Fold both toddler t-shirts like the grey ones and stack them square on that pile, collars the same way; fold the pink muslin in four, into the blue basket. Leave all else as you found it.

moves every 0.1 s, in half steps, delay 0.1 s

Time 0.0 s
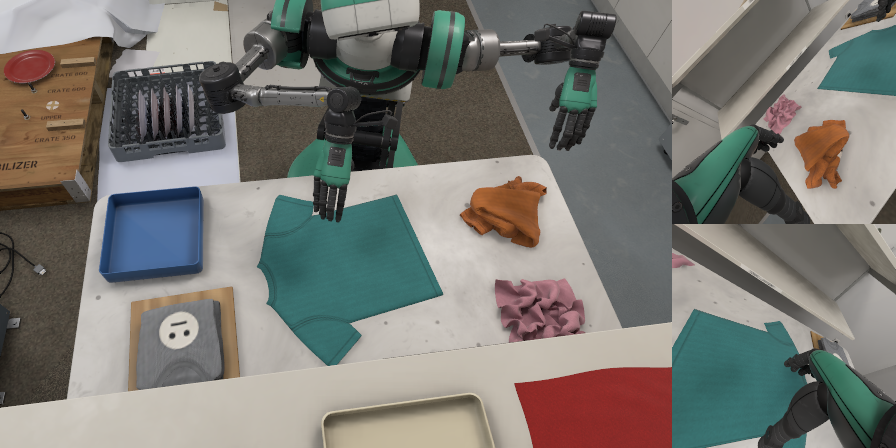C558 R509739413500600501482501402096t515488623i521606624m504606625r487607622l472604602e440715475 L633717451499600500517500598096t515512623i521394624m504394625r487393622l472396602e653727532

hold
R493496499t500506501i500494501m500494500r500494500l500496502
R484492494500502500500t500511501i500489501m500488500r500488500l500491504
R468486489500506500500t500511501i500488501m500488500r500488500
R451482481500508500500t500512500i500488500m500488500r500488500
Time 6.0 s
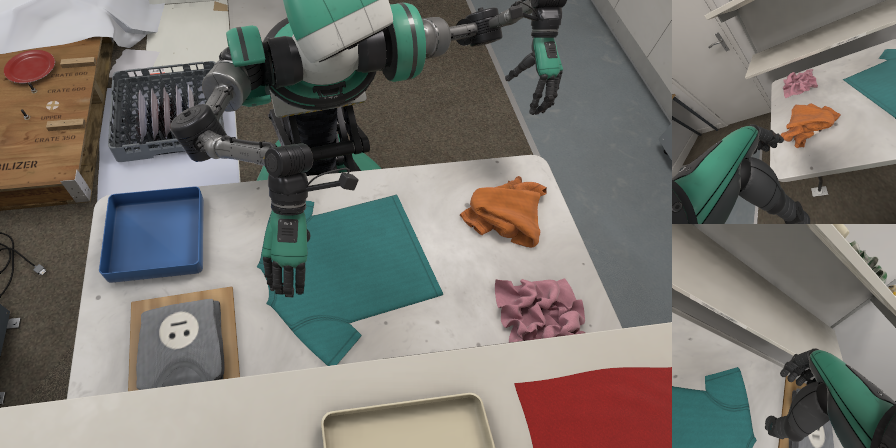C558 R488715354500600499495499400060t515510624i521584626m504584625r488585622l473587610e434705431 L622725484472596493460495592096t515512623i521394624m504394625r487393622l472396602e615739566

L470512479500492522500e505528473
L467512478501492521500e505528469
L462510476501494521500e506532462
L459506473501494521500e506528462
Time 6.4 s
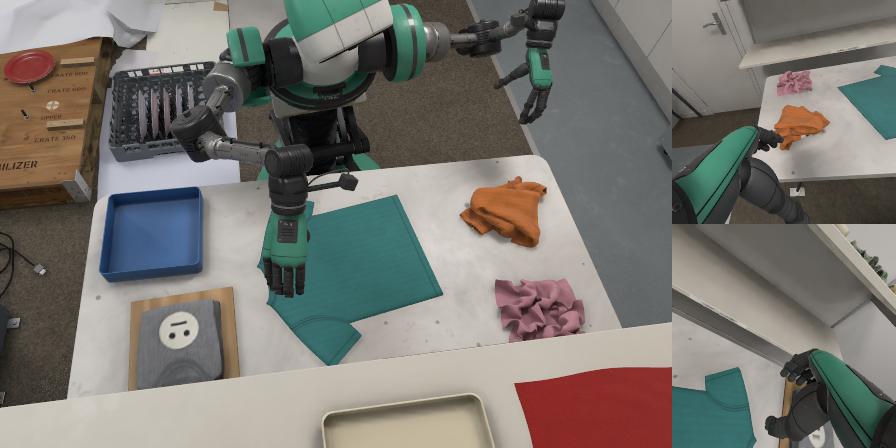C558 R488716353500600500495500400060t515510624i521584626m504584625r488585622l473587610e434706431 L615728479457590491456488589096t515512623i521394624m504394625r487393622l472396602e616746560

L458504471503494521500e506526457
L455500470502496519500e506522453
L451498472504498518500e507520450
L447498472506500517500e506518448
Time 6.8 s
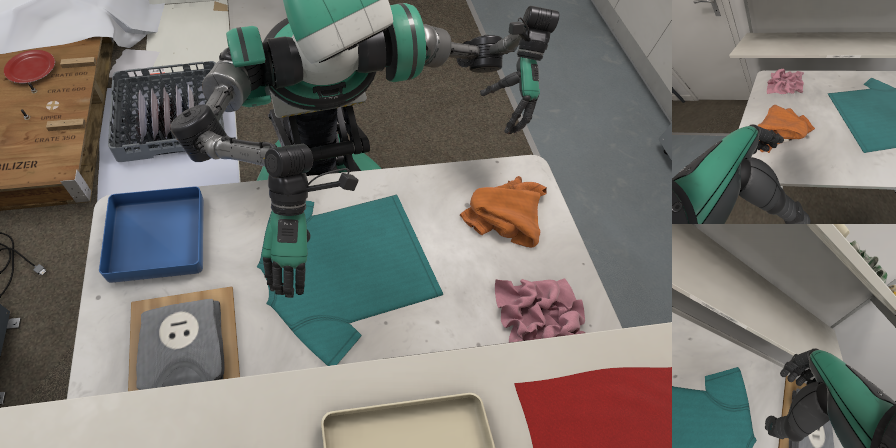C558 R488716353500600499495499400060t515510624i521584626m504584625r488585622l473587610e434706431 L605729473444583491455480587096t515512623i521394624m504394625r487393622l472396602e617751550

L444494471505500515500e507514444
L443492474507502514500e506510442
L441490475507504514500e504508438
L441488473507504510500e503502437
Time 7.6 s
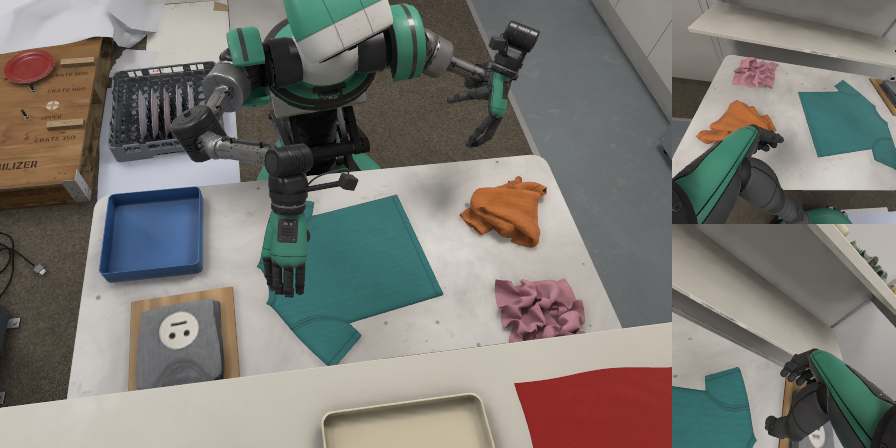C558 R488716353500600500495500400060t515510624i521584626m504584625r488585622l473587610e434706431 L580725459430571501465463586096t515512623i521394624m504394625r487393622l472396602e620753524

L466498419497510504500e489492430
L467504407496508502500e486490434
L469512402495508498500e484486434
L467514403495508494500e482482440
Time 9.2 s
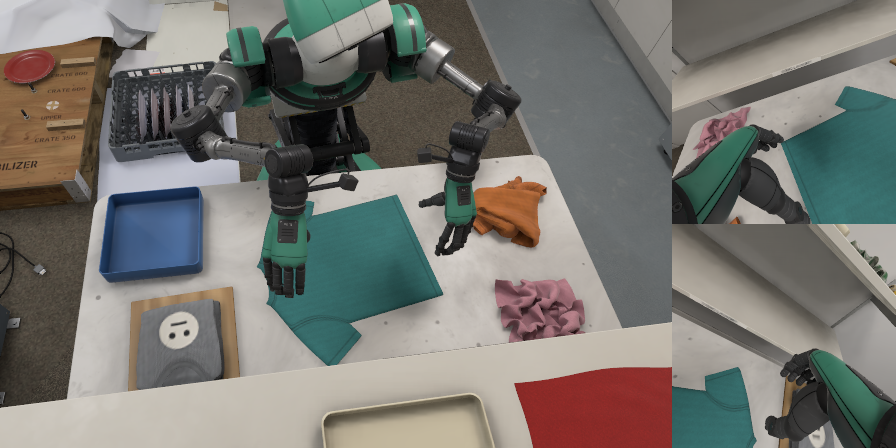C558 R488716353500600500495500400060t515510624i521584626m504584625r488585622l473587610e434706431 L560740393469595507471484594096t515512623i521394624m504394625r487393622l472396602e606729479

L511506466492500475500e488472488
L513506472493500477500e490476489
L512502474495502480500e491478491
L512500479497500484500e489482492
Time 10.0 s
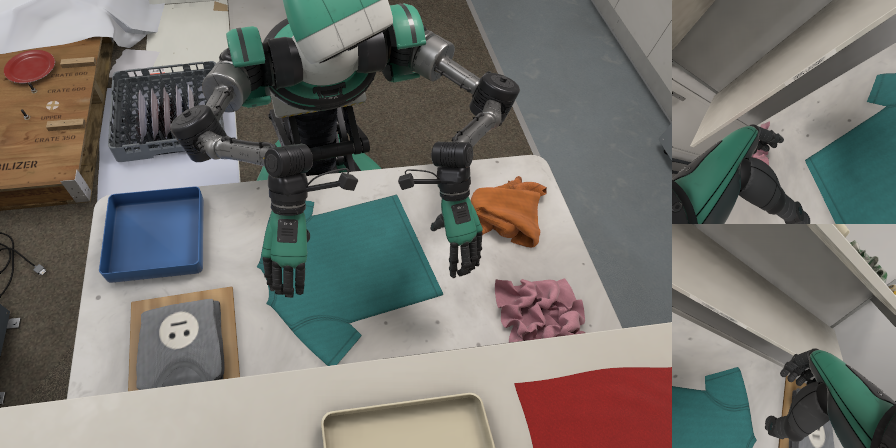C558 R488716354500600500495500400060t515510624i521584626m504584625r488585622l473587610e434706431 L566742381498600501469499595096t515512623i521394624m504394625r487393622l472396602e602720474

hold
hold
hold
R505504496500498500500t500504500i500497500m500496500r500496500l500497500 L499502498t500497501i500503501m500504500r500504500l500503502
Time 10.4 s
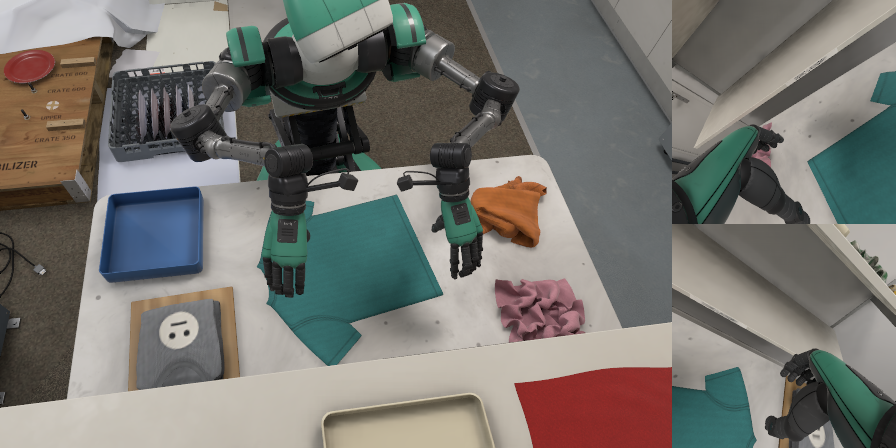C558 R488716353500600500495500400060t515510624i521584626m504584625r488585622l473587610e434706431 L566741381500600500469500595096t515512623i521394624m504394625r487393622l472396602e602719474

R510510489500496500500t500509500i500491500m500490500r500491500l500492500 L496504495t500491501i500509501m500509500r500510500l500507504
R517520479500494500500t500512500i500488500m500488500r500488500l499490500 L493510490t500488501i500511501m500512500r500512500l500509505
R522526472500492500500t500503500i500496500m500496500r500494500l499494499 L492514488t500488500i500512500m500512500r500512500l501509504
R525532468500490500500t500508499i500496499m500498499r500494500l500494499 L490516485t500489500i500511500m500512500r500512500l501510504
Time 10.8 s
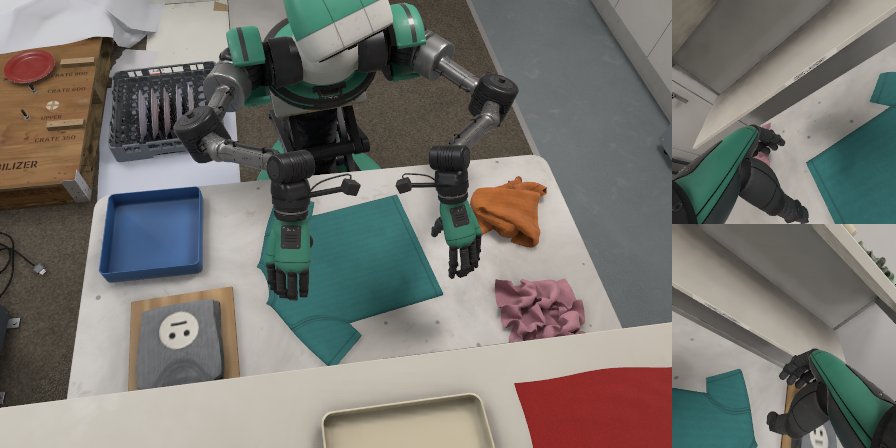C558 R490719351500600500498500400044t515517625i521576626m504576625r488577622l473579610e436707430 L566743379500600500469500595086t515504625i521403626m504402625r488402622l472402606e601720473

R528536467500490500500t500500499i500497500m500497500r500498500l500500499 L489518485t500488500i500511500m500512500r500512500l500509502
R526540466498490501500t500503500i500496500r500497500l500497500 L489520485t500486500i500512500m500512500r500512500l500511501
R525540468497488499500t500504500i500498500m500499500 L490522487t500488500i500511500m500512500r500512500l500512500
R523542469499488498500t501516497i500492498m500497499 L491522486t500489500i500512500m500512500r500512500l500511500
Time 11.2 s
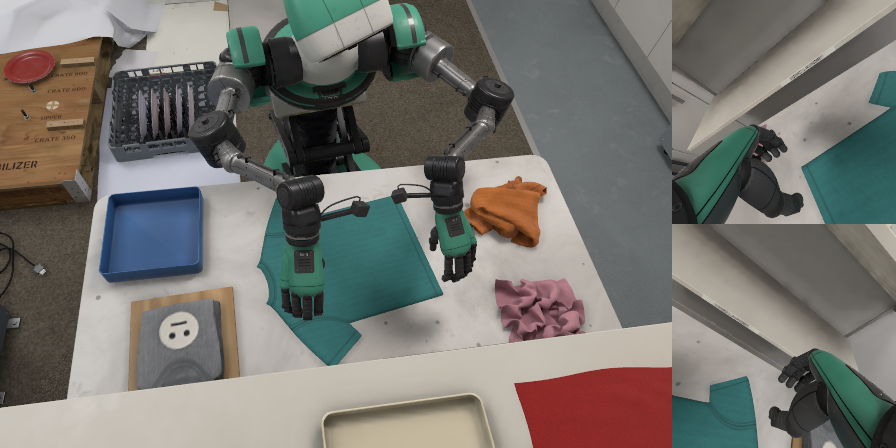C558 R496727344500600500506500400036t515521624i521572626m504572625r488572622l472576609e444709429 L564747376500600500469500595058t515489624i521417626m504417625r488417622l472415609e598721471

R522542472500488500500t500499500i500499500m500499500 L492520488t500499500i500501500m500501500r500505500l500505500
R519542475498490501500t500505499i500496499m500496499 L493520490t500493499i500505499m500502499r500505500l500505500
R517544479497490499500t499493502i500503501m500500501 L494522492t500501500i500503500m500503500r500502500l500502500
R515546480497488499500 L495524494t500497500i500505500l500503500
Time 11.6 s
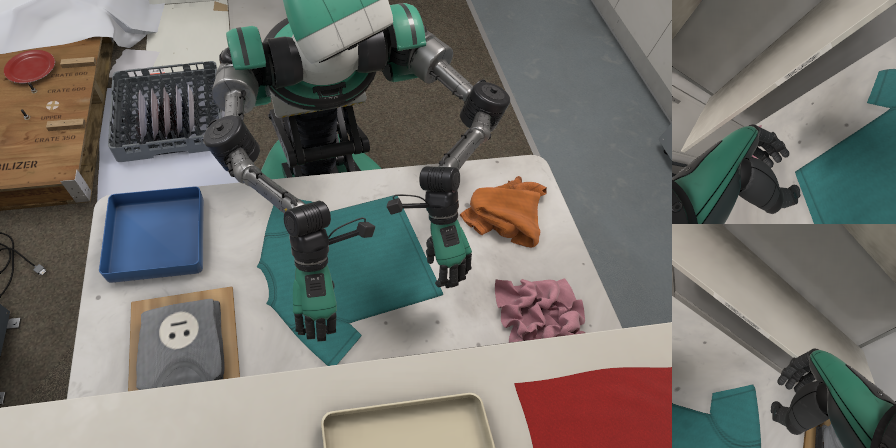C558 R501736338500600500514501401027t515527623i521568625m504570625r488571622l472573609e451712429 L562752373500600500469500595042t515481624i521425625m504424625r488427622l472425609e596723469

R514544482500488500500i500503501 L496522495t500500501i500500501m500501500l500501500
R511546486500488500500m500501500 L496522497t501487498i500506499m500502499
R511546490500488500500 L497522499t500498500i500501500m500501500
R506548493500490500500 L498524501t500495499i500504499m500502500
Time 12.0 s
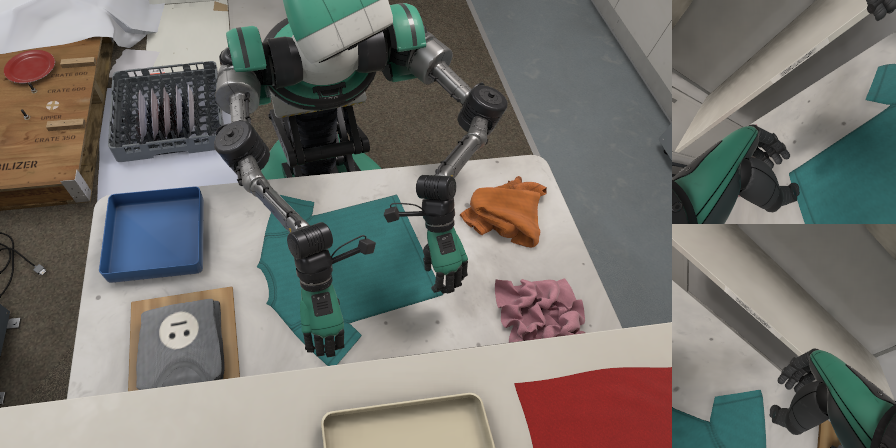C558 R504747334500600500523500403031t515524625i521570626m504570626r488571622l472573609e455716428 L561757372500600500469500595034t515477624i521429626m504428625r488429622l472427609e595726469

R504546494497490499500 L500524500t499504501i500498501e504504503
R501548497497492499500 L500524500i500498500
R500548500 L500522500
R500546500 L501522502
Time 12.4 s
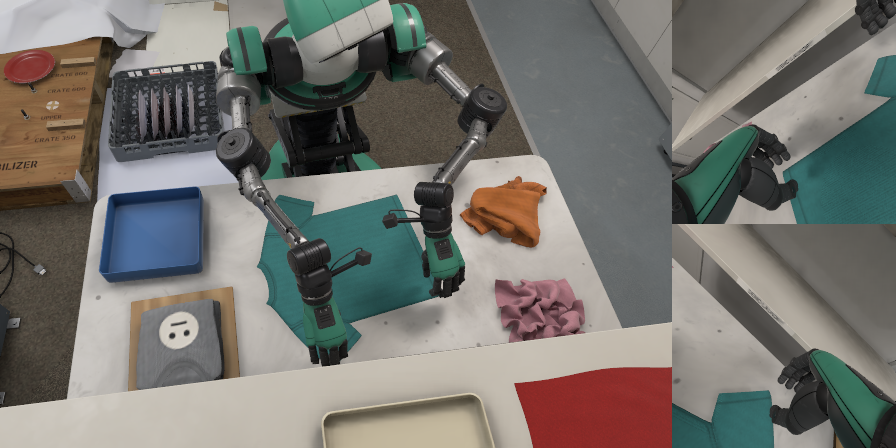C558 R505757333500600500531500405032t515524625i521570626m504570625r488571622l472573609e455721428 L561762372500600500469500595030t515475624i521430626m504430625r488429622l472427609e595727469

R500540500e493514499 L501520502
R500530500e495508498 L500516500
R500520500500500500500 L500508500
L499504503
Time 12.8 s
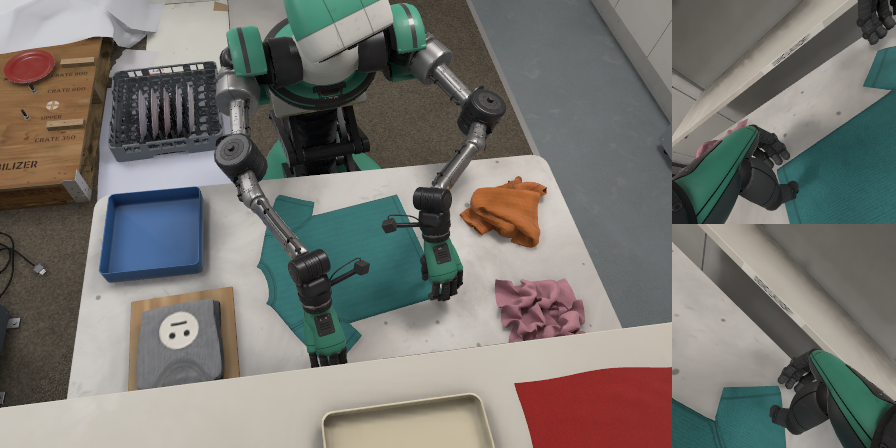C558 R505766333500600500531500405032t515524625i521570626m504570625r488571622l472573609e453725428 L561767372500600500469500595031t515476625i521430625m504430625r488429622l472427609e596729470

hold
hold
hold
hold
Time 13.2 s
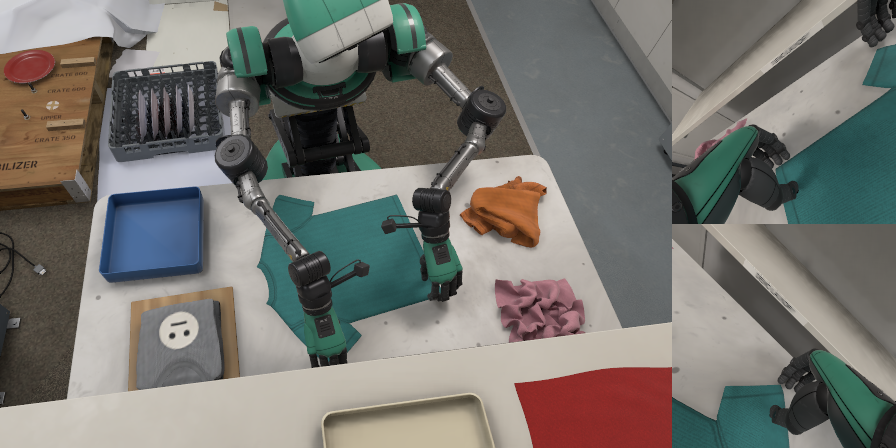C558 R505767333500600500531500405032t515524625i521570626m504570625r488571622l472573609e453726428 L561768372500600500469500595031t515476625i521429625m504430625r488429622l472427609e596730470

hold
R499504503 L500502500
R499510503 L499508503
R497516504 L499516503
R497516504 L500516504
R499514503 L500510504
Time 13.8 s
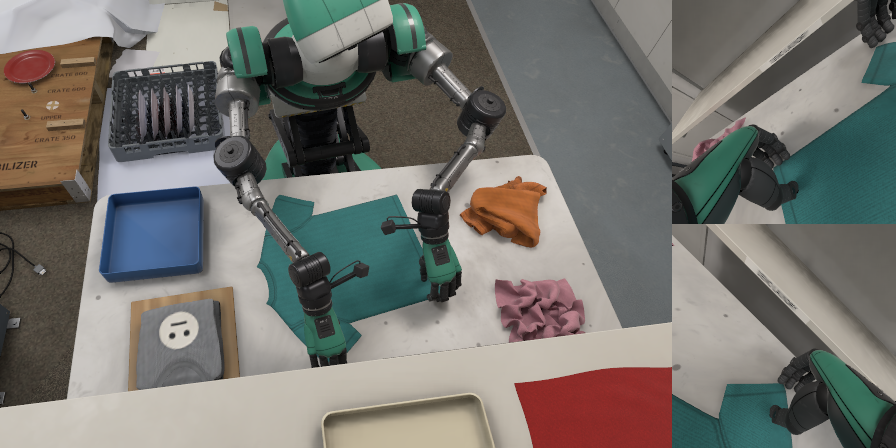C558 R505770333500600500531500405032t515524625i521570626m504570625r488571622l472573609e452727428 L561769372500600500469500595031t515476625i521429625m504430625r488429622l472427609e596731470

R501508502 L499510503
R500506500 L500508500t500502500
R500506500 L500506500
R500508500 Lt501503500
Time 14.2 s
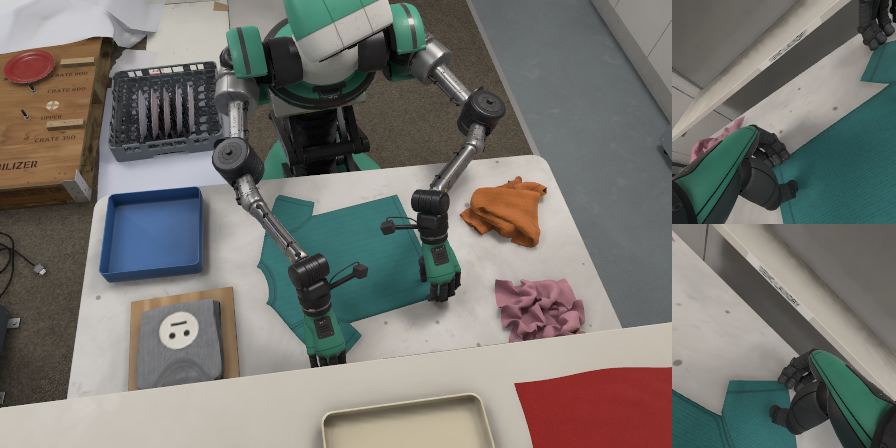C558 R505772334500600500531500405032t515524625i521570626m504570625r488571622l472573609e451728428 L560770373500600500469500595030t515475624i521429625m504430625r488429622l472427609e596731470

hold
Lt501503501m500499501
Rt501499500 Lt500503501
hold
Li500501500
Lt501504500
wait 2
Rt501502500i500498500m500499500r500495500l500495500 L500504500t500499500i500501500m500501500r500505500l500505500
R500508500t501507499i500496499m500498499r500493500l500493500 Lt501491498i500504499m500502499r500506500l500506500
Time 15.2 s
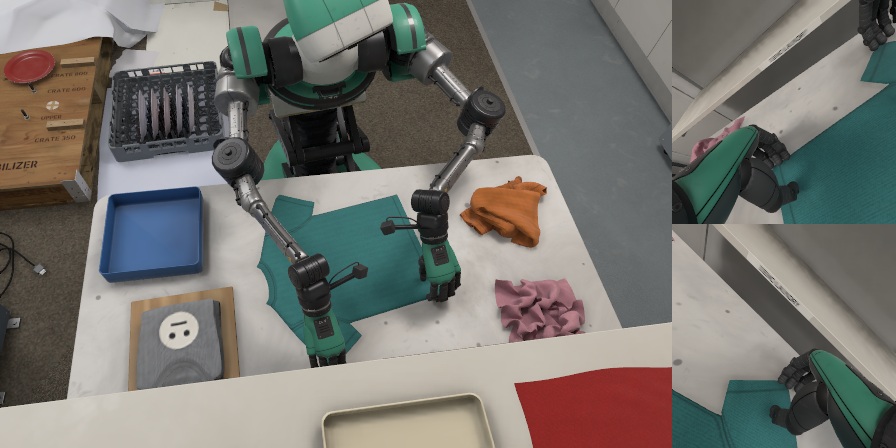C558 R505772334500600499531499405032t515524624i521570626m504570625r488571622l472573609e451729428 L560770373500600500469500595032t515477624i521430625m504430625r488429622l472427609e596731470

Rt501512498i500493499m500497499 L501506502t501483496i500508498m500504498
Rt501512497m500497499 Lt501481496i500509498m500505499
R500506500t501514496i500492498m500495499r500498500l500498500 Lt502481494i500510498m500506499r500502500l500501500
Rt501510497m500495499r500498500l500498500 Lm500505499r500503500l500503500
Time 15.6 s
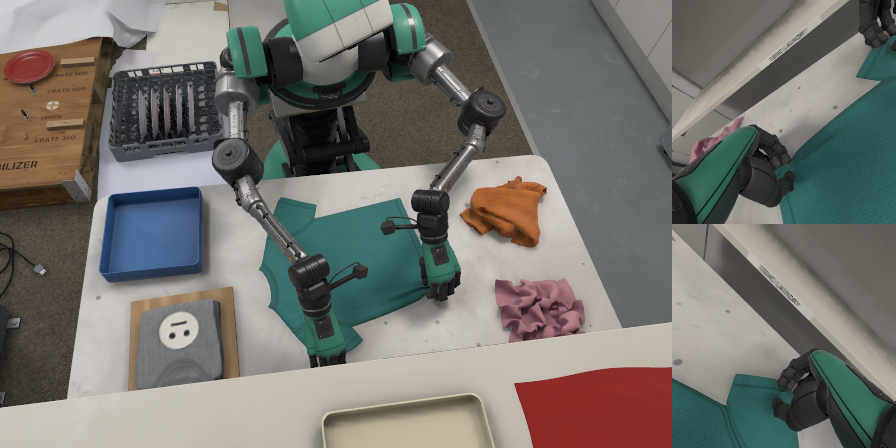C558 R505772334500600499531499405016t516535622i521564624m504567624r488564622l472566609e451729428 L561770373500600500469500595009t516461621i521438623m504435624r488435622l472433609e596731470

Rt500505499i500496499r500497500l500497500 L498502501t500495499m500504500r500504500l500504500
R498504501t500499501i500500501m500499500 L498504501t499502502i500502500m500502501r500504500l500504500
Rt499495502m500500501r500497500l500497500 Lt499505503i500500501r500503500l500503500
R498506501t499494502i500502501 Lt499507503r500503500l500503500
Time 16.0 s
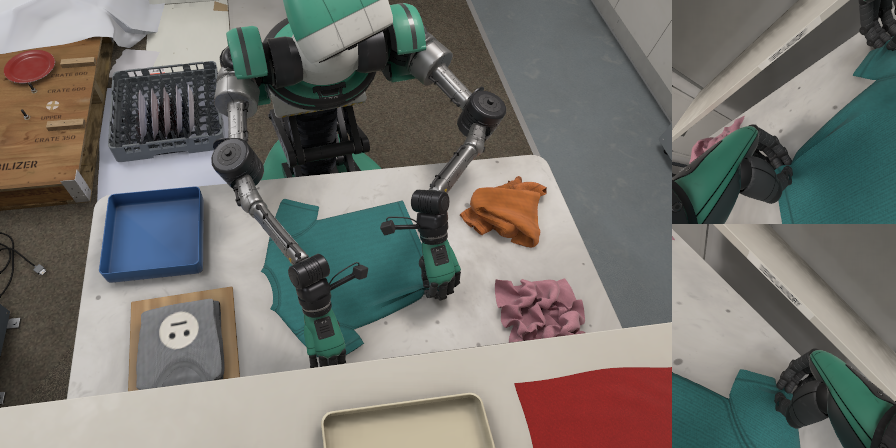C558 R505772334500600499531499405006t516540621i521559623m504563624r488561622l472563609e451729428 L561770373500600499469501595002t516457620i521441623m504439624r488439622l472437609e596731470

Rt499494502i500502501r500498500l500498500 Lm500500501r500503500l500503500
Rt500495502 Lt499505502i500499501l500503500
R498508501i500502501 Lt499504502r500501500l500501500
Rt500496501i500503501r500502500l500502500 L498508501t499506502i500497501m500498501r500497500l500497500
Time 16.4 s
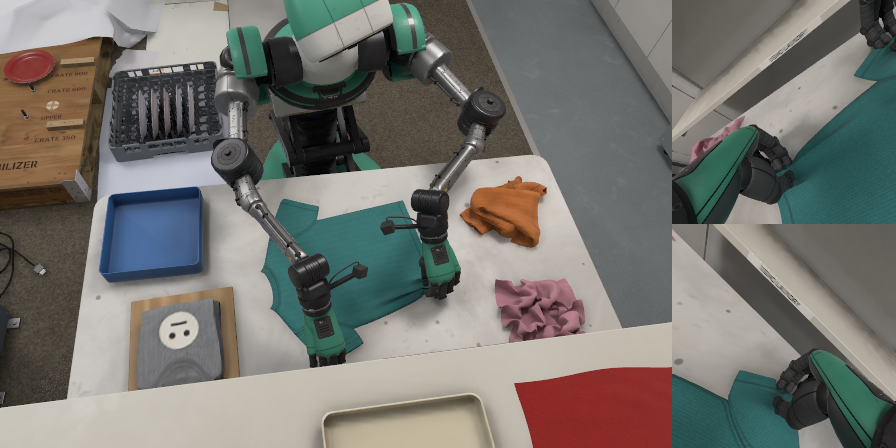C558 R505772334500600499531499405012t515535623i521560624m504563624r488559622l472561609e451729428 L561770373500600499469501595007t516462622i521441624m504439624r488442622l472440609e596731470

Rt500497501i500503501m500501501r500501500 L499508503r500496500l500495500
Rt500502500i500501500m500500501r500499500l500499500 Lt500506502r500495500
R498508501t501506499i500498500m500499500 L500506500t500506502i500498501r500497500
Rt501507498m500498499 Lt500506502i500498501
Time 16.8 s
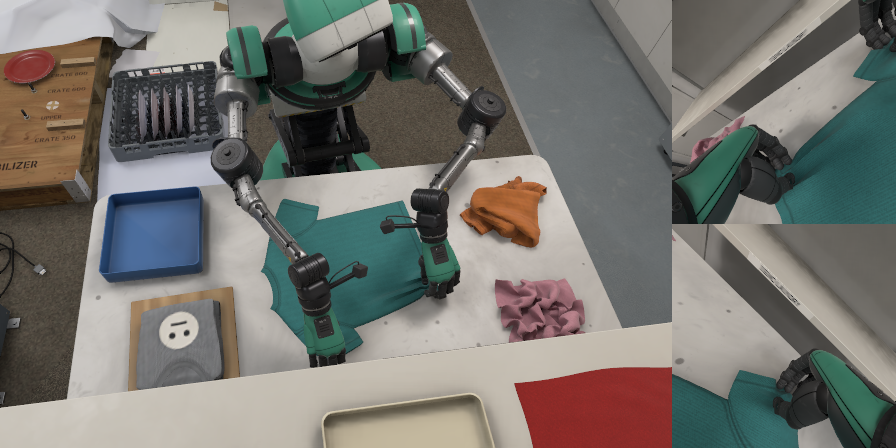C558 R505772334500600499531499405012t515535623i521561624m504564625r488560622l472562609e450729428 L560770373500600499469501595011t515465624i521439625m504438625r488438622l472436609e597731470

Rt501511497i500494499m500496499 L500508500t500501500i500499500r500504500l500504500
Rt501511496i500494498m500496499r500499500 Lt501495499i500503499m500501500r500506500l501505500
R498508501t500508497l500499500 L499506503t501490497i500505498m500503499
Rt500505498i500496499r500498500l500498500
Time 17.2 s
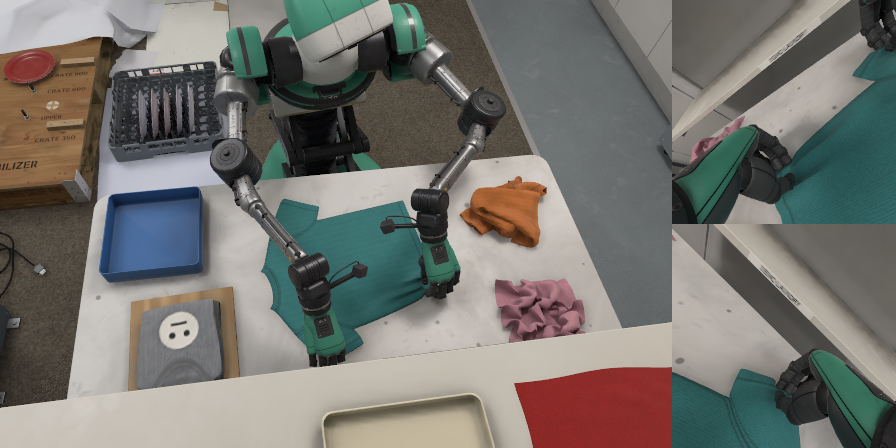C558 R505772334500600499531499405001t516543621i521558624m504560624r488558622l472560609e450729428 L560770373500600499469500595010t515464623i521439625m504438625r488441622l472440609e597731470

Rt501509496i500494498m500498499 L500506500t501488496i500506498m500503499l500501500
R498508501t501510496i500493498 Lt502487495i499507498m500503499
hold
Ri499493498 L500506500m500503499r500501500l500501500
Rm500498500 Lt502491496i500507498
